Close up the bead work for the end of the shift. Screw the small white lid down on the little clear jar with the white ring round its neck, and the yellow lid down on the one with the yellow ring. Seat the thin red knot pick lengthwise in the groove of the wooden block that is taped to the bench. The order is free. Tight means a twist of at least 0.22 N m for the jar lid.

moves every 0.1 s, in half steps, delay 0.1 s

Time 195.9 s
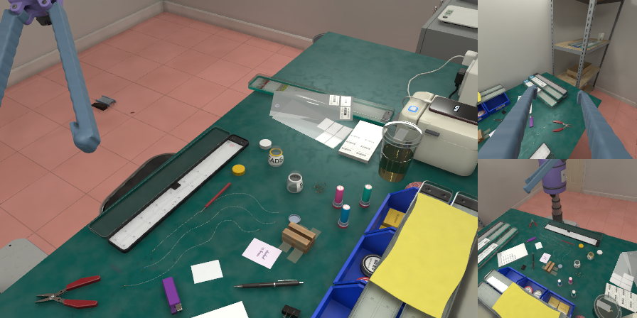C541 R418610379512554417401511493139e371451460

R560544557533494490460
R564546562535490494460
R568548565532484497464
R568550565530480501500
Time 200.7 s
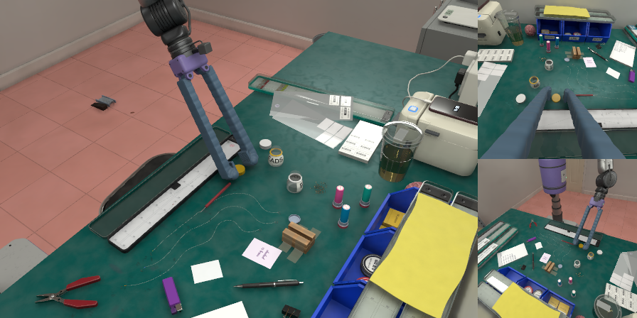C541 R498688456541583461431500427046e402507480

R501502502
R500504500
R499496498
hold
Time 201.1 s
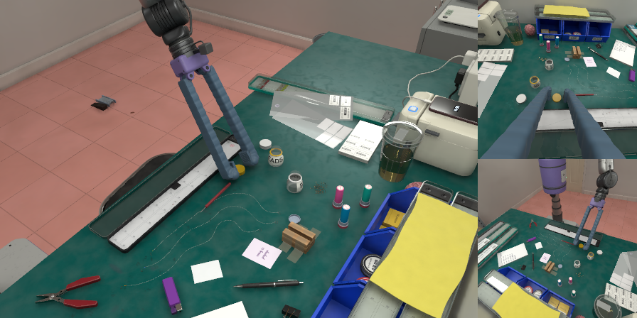C541 R498688456541583461431500428046e402508481

hold
hold
hold
hold
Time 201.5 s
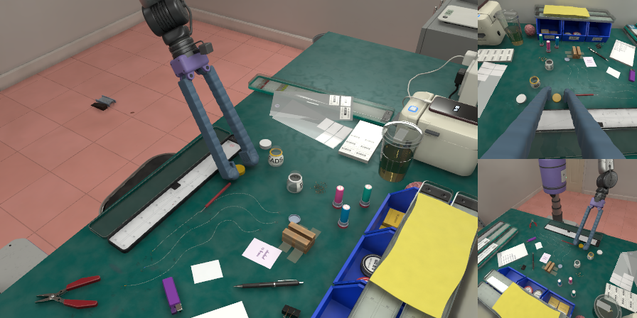C541 R498688456541583461431500428046e402508481

R499498498500500500482
hold
R497498499500498500500
hold
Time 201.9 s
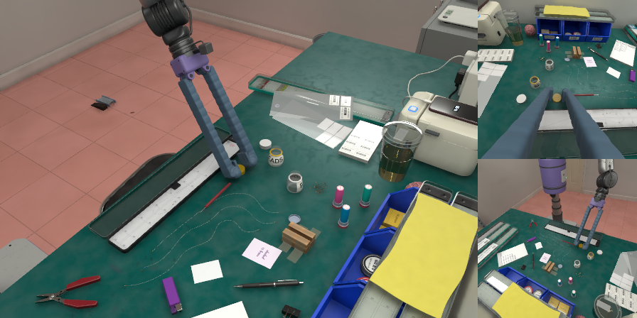C541 R498688456541583461431500428031e402508481

hold
R499498498500500500495
hold
hold
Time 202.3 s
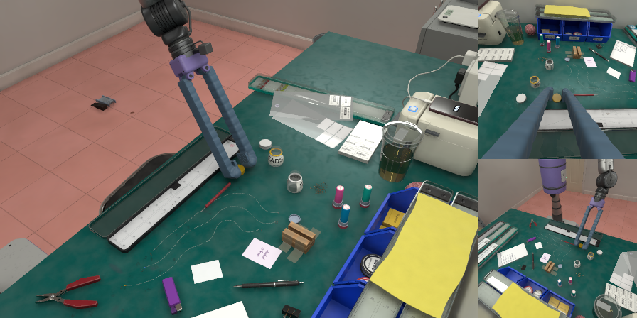C541 R498688456541583461432500427031e402507481

R498484496
R497470490500502500500
R489464465500506500500
R481468436500508500500
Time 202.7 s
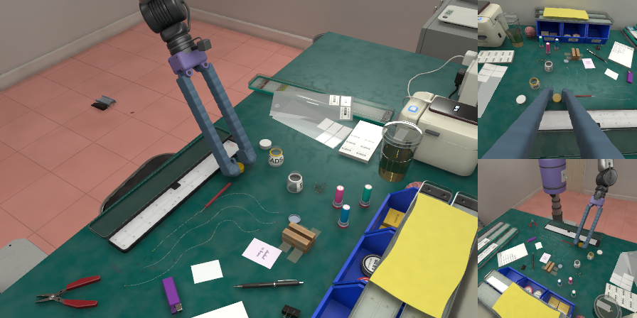C541 R497685455541582461431500427031e402505480

R474482417500510500500
R472492411500514500500
R472500411498514501500
R472506411498514501500
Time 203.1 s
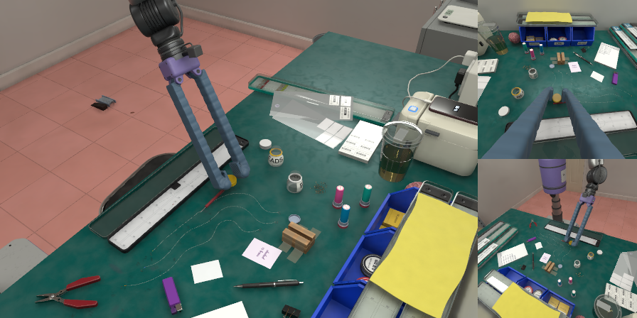C541 R492682436538583458425501434031e402499470

R474510421498514501500
R479514439498510501500
R486520462498506501500
R494520483
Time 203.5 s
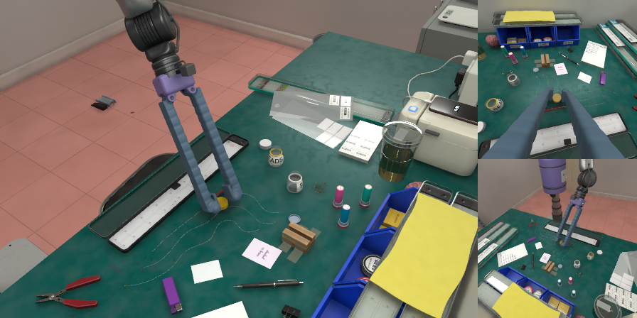C541 R487684422534583455420500439031e404500461

R497514495
R500508500
R500502500
hold
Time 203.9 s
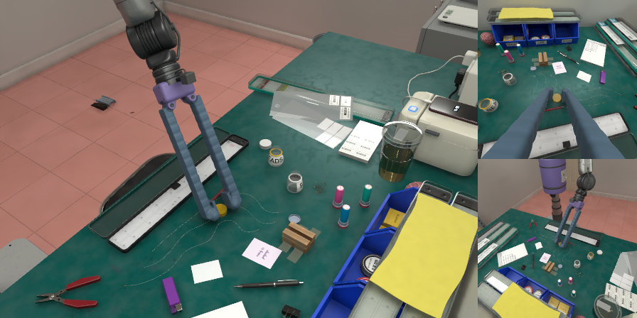C541 R487688420534582454420500440031e405503461

hold
hold
hold
hold
